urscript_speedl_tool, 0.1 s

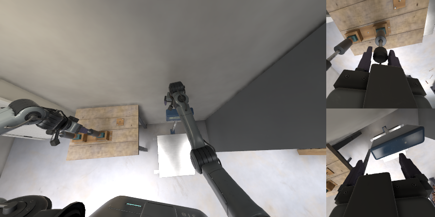R 71 762 330, 0 100 0, 99 0 -15, 94. L -470 678 134, 0 100 0, 94 0 -34, 44. Base. Camera 965, 0 93 36, 100 0 0

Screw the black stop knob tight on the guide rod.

speedl(in_tool([0.000, 0.000, 0.000, 0.00, 0.00, 0.00]), a=5) # right
rq_move(0) # right
speedl(in_tool([0.000, 0.000, 0.000, 0.00, 0.00, -0.21]), a=5) # left
rq_move(136) # left
set_base([0.000, 0.000, 0.00])
